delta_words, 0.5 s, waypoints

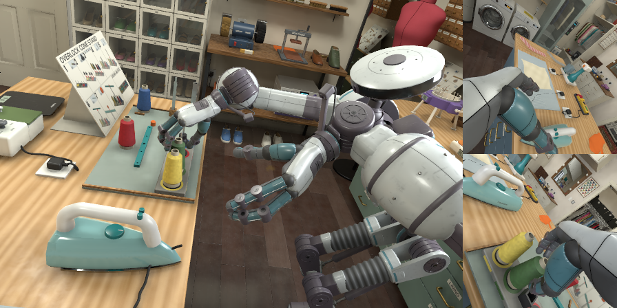R -68 518 882, -31 95 10, -82 -21 -53, 60, tips 21 18 153, 34 98 155, 9 98 155. L 79 360 518, -89 43 13, 3 -22 97, 119, tips 21 14 152, 30 -130 154, 6 -130 154. Base. Camera 1523, 9 51 85, 98 -18 0

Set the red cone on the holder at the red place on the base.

R left 43 up 51 away 30 open 1t500500500i500500500m500500500 L right 0 B500500500
